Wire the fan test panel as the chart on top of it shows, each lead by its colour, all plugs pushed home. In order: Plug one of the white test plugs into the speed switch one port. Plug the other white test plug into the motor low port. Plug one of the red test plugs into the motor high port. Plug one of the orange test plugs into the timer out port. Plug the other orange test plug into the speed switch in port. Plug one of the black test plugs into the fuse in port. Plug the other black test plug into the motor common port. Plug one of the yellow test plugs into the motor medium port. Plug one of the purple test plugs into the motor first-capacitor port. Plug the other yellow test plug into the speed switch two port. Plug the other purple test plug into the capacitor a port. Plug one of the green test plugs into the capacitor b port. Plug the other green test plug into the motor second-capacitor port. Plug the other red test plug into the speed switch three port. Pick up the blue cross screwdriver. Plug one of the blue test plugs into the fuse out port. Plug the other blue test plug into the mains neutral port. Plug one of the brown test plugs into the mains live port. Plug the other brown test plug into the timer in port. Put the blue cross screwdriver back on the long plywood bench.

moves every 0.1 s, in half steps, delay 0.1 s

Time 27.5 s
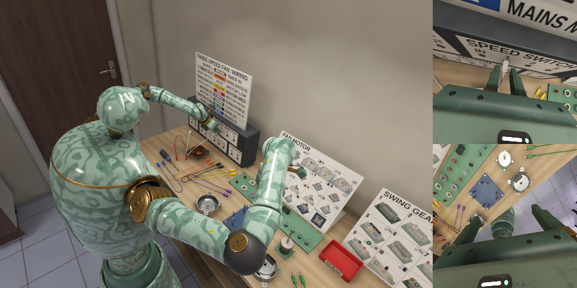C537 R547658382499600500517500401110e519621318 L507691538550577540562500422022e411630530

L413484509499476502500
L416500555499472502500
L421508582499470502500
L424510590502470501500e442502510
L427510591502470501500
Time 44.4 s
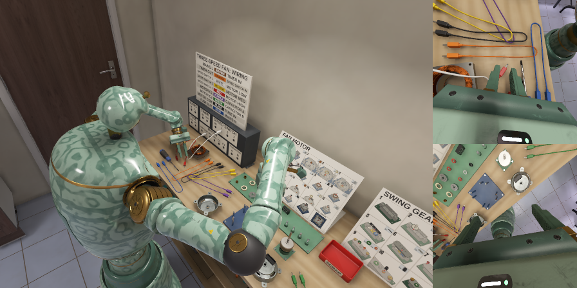C537 R547658382499600500517500401110e519621318 L461719509525577441408500461022e380651535

L504516497500526500500
L504520497500530500500e546508498
L501522498500532500500
L501522498500532500500
L501526498500526500500
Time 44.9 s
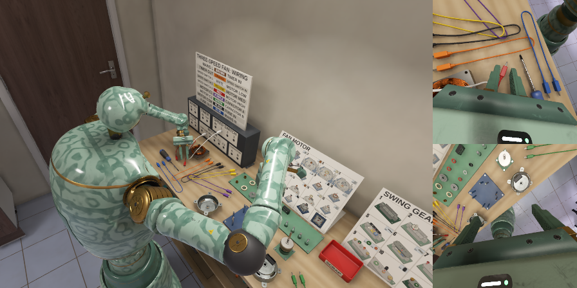C537 R547658382499600500517500401110e519621318 L462725509509576436401500487022e390654535

L501528498502520501500
L499528497502512501500
L499528497
L500518500
L500510500
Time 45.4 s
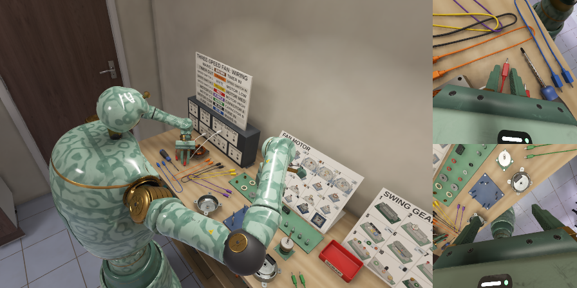C537 R547658382499600500517500401110e519621318 L462731508500576435400500500022e397658533

L500510500500500500478
hold
L500510500
hold
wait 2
L500482504503496499500
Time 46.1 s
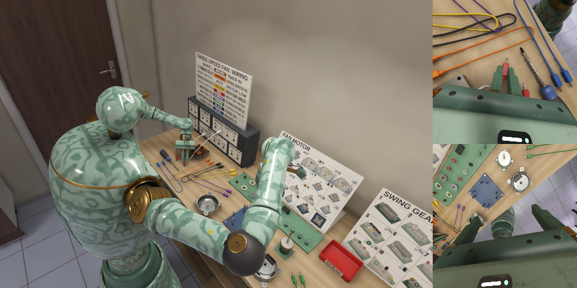C537 R546658382499600500517500401110e519621318 L462731508500576435400500500011e398659532

L499456511503490499500
L498440514500470500500e451460514
L496442513500450500500e431460514
L498446519498440499500e421468508
L501450525498438499500
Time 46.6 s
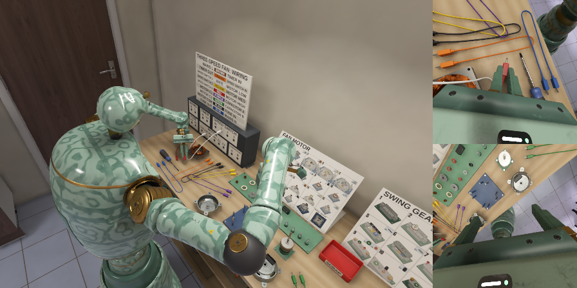C537 R547658382499600500517500401110e519621318 L462721511514577438402500478011e388651535

L503454530498438499500
L504458533500438500500
L509464537500438500500
L511470541498438499500
L519478544498436499500
